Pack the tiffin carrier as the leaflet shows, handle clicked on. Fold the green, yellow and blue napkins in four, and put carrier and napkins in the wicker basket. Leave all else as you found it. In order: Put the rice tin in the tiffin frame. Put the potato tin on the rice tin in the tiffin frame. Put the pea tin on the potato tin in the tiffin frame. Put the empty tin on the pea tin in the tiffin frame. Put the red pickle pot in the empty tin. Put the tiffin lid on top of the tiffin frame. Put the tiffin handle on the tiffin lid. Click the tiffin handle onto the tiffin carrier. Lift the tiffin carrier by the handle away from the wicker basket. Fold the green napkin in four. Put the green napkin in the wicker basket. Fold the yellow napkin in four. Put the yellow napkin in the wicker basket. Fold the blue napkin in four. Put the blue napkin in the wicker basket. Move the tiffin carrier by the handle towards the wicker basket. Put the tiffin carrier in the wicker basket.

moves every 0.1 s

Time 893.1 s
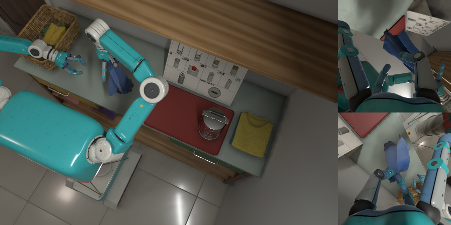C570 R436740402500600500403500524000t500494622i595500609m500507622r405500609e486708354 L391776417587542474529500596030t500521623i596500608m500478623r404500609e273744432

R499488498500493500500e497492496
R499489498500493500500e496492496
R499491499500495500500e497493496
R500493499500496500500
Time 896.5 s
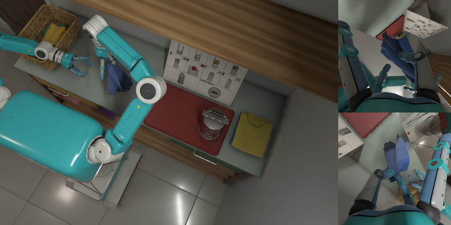C570 R436735401500600500404500527000t500494622i595500609m500507622r405500609e484704351 L398778417589538474524510597030t500521623i596500608m500478623r404500609e279745435

R500499500500505500500 L507501499497498500500
R499498499500505500500 L507501499497498499500
R499498498500504500500 L507500500497499499500
R500499499500504500500 L506500500496499500500
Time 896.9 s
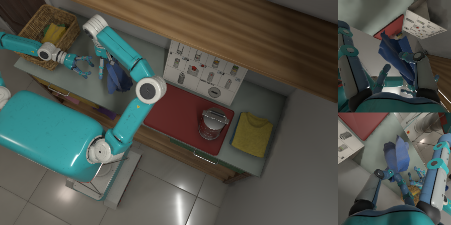C570 R436735401500600500406500533000t500494622i595500609m500507622r405500609e483703351 L401778417589536474522515596030t500521623i596500608m500478623r404500609e282745437

R500499499501505500500 L506501500496498500500
R499498499501505500500 L507501499497498499500
R500498499500505500500 L507500499497498499500
R500499499500504500500 L507500500497498500500
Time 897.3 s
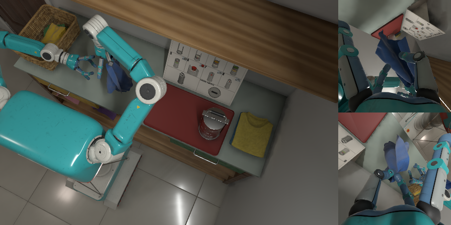C570 R436735401500600500408500540000t500494622i595500609m500507622r405500609e483703351 L404779417590534475519520596030t500521623i596500608m500478623r404500609e285744438

R499499499500504500500 L507501500497498500500
R500499499500505500500 L507501499497499499500
R500498499500505500500 L506501499497499499500
R499498499500505500500 L506501500496498500500
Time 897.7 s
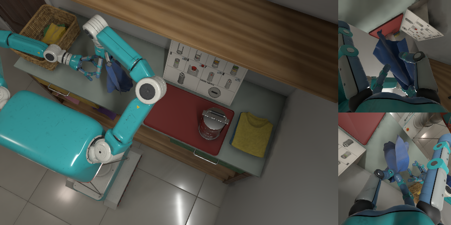C570 R436735401500600500411500547000t500494622i595500609m500507622r405500609e483703351 L407780417591533475517525595030t500521623i596500608m500478623r404500609e289744439

R499499499500504500500 L507500500497498500500
R500499499500504500500e499497497 L506500499497499500500
R500499499500503500500 L504500499497499499500
R499498499500502500500 L503500499
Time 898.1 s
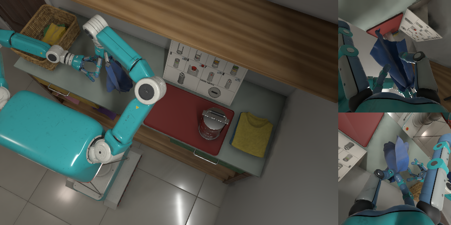C570 R436735401500600500414500551000t500494622i595500609m500507622r405500609e483702350 L410781417592531475515529594030t500521623i596500608m500478623r404500609e292743440

R499498499500502500500 L502499500499499500500
L501499500
hold
L500498499
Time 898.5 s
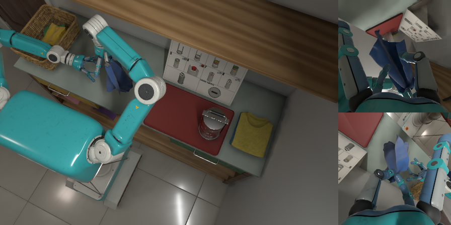C570 R436735401500600500415500552000t500494622i595500609m500507622r405500609e483701350 L410781417592531476515530594030t500521623i596500608m500478623r404500609e293743440

R500499499 L500498499
hold
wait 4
R500499499500499500500
R500499499500498500500 L499499499501500500500
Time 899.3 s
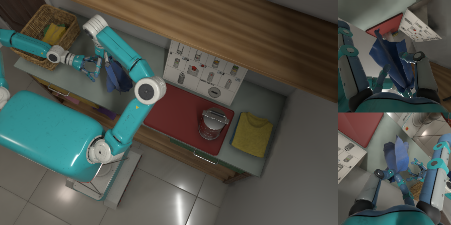C570 R436735401500600500415500552000t500494622i595500609m500507622r405500609e483702350 L410781417592531476515530594030t500521623i596500608m500478623r404500609e293742440

R499498499500497500500
R499498499500497500500 L499498498501501499500
R499499500500496500500 L499498498502501499500
R500499500500495500500 L499499499
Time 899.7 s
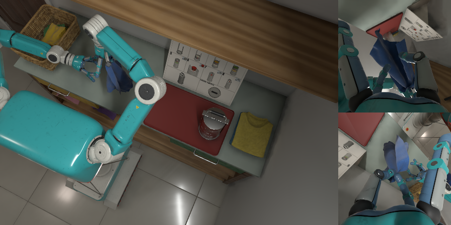C570 R436735401500600500412500548000t500494622i595500609m500507622r405500609e483702350 L410781417592531476516528595030t500521623i596500608m500478623r404500609e293742440

R500498499500495500500 L499499498502501500500
R500498499501495500500
R499499499500495500500 L498499498501500499500
R500499499500495500500 L499498498502500499500
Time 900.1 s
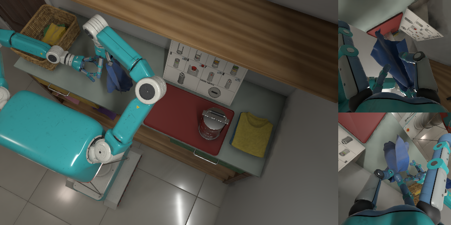C570 R436735401500600500409500541000t500494622i595500609m500507622r405500609e483703351 L410781417592531476517526595030t500521623i596500608m500478623r404500609e293742440

R500499499500495500500 L499498498502501500500
R500499499500495500500 L499499499501501500500
R499499500500495500500 L498499499501501500500
R500498500500495500500 L499499499502501499500
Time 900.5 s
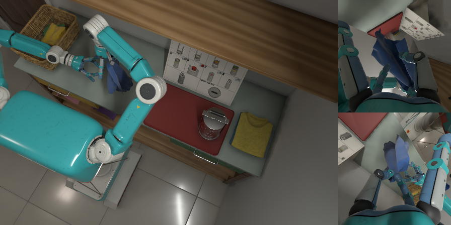C570 R436735402500600500406500534000t500494622i595500609m500507622r405500609e484703351 L409781416592531475518524595030t500521623i596500608m500478623r404500609e292743440

R500498499500495500500 L499498498
R500498499500495500500 L499499498501500500500
R499499499500495500500 L499499498502500500500
R500499500500495500500 L499499498502501500500
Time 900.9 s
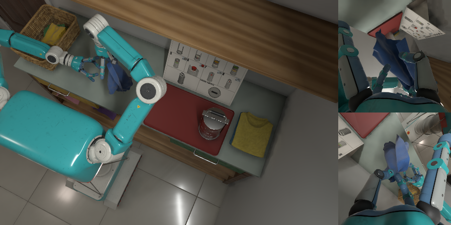C570 R436735402500600500403500526000t500494622i595500609m500507622r405500609e484704352 L409781416592531475519521596030t500521623i596500608m500478623r404500609e292741440

R500499500500496499500 L499499498502501499500
R499498500500496499500 L498499499
R500498499500495500500 L499498498501501500500
R500499499500495500500 L499498498502501500500
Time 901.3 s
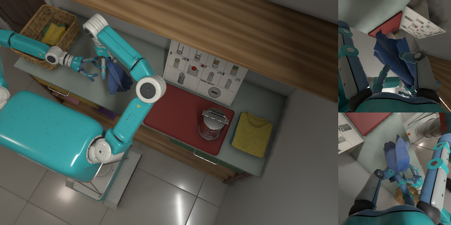C570 R436735402500600500402500519000t500494622i595500609m500507622r405500609e483704352 L408781415592531475520519596030t500521623i596500608m500478623r404500609e292742440

R500499499500495500500
R500499499500495500500 L499499498502501499500
R500498499500495500500 L498499498
R499498499500495500500 L498499498501501500500
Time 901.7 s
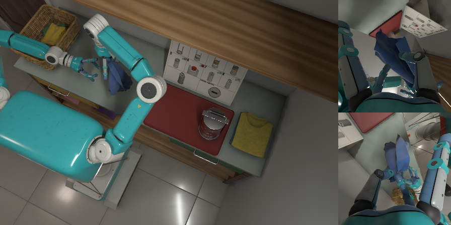C570 R436735402500600500401500512000t500494622i595500609m500507622r405500609e484705353 L408781415592531475521516596030t500521623i596500608m500478623r404500609e291743440

R499499499500495500500 L499499498501501500500
R500499500500495500500e500499499 L499499498502500499500
R500498500500495500500 L499499498502500499500
R500498499501495500500 L499498498502501500500
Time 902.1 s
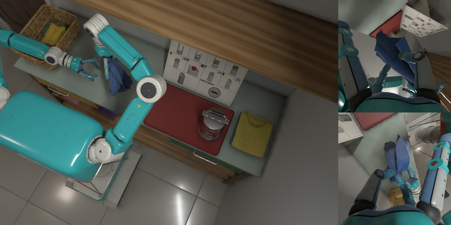C570 R436735402500600500400500504000t500494622i595500609m500507622r405500609e484705353 L408781415592531475522514597030t500521623i596500608m500478623r404500609e291741439

R499499499500495500500
R500499500500495500500e500497497 L499499499501501500500
R500499499500496500500e499494496 L498499499502501499500
R499498499500495500500e499495496
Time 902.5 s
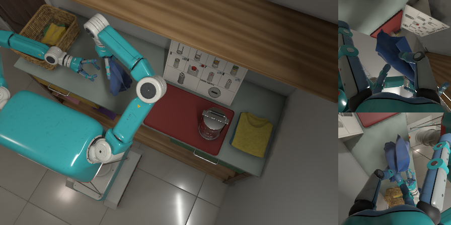C570 R436735402500600500400500497000t500494622i595500609m500507622r405500609e483704352 L407781414591531474524512596030t500521623i596500608m500478623r404500609e290743439

R500498499500495500500 L499498498
R500498500500495500500 L499499498502501500500
R500499500500495500500
R499499499500495500500 L499499498502500499500
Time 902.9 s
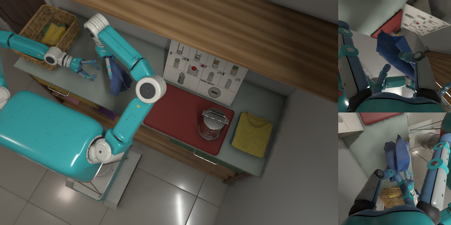C570 R437735403500600500401500489000t500494622i595500609m500507622r405500609e483704352 L407781414591531474525510596030t500521623i596500608m500478623r404500609e290743439

R500498499500495500500 L499499498
R500498499500495500500 L499498498501501500500
R500499500500496500500 L498499499501501500500
R499499500500496500500 L498499499502501499500
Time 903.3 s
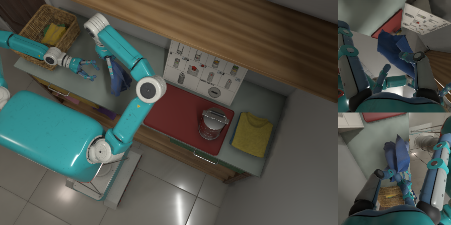C570 R436735403500600500402500482000t500494622i595500609m500507622r405500609e483704352 L406782414591531474525508596030t500521623i596500608m500478623r404500609e290743439

R500499499500495500500 L499498498
R500499499500495500500 L499499498502501500500
R499499499500495500500
R500498499500495500500 L499499498501501500500
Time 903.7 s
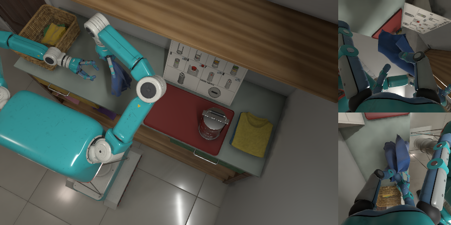C570 R436735403499600500403499475000t500494622i595500609m500507622r405500609e484705353 L406781413591531473526505596030t500521623i596500608m500478623r404500609e289743439

R500498499500495500500 L499499498502501499500
R499499499500495500500 L498499498
R499499499500495499500 L498498498502500500500
R500499500501495499500
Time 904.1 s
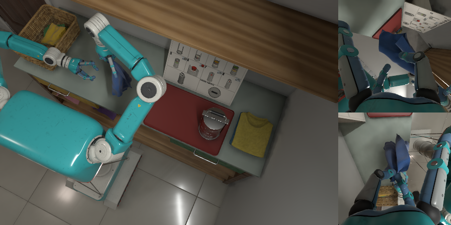C570 R437735403500600499405500468000t500494622i595500609m500507622r405500609e484706353 L406782413591531473527503596030t500521623i596500608m500478623r404500609e289742439

R500498500501495500500e500497497 L500498498501501499500
R500499499500495500500 L499499498501501499500
R499498499500495500500e499495496 L498500499502501500500
R500498499500495500500e498495496 L499499498502501500500
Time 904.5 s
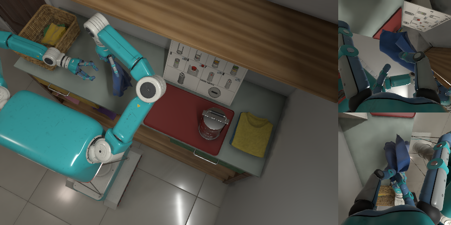C570 R437735403500600500408500461000t500494622i595500609m500507622r405500609e483704352 L405782412591531473529500596030t500521623i596500608m500478623r404500609e289743439

R500498499500495500500e499498498
R500499500500495500500 L499499498501500499500
R500499500500495500500 L500498498502501499500
R500499499500496500500 L500498498
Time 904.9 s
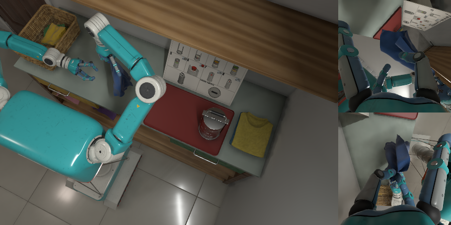C570 R437735403500600500411500454000t500494622i595500609m500507622r405500609e483704352 L405781412591531473530498596030t500521623i596500608m500478623r404500609e289743439

R499498499500495500500 L499499498502500500500
R499498500500495500500 L499499498502500500500
R501499499500495500500 L500498498502501499500
R500499499500495500500 L499500498
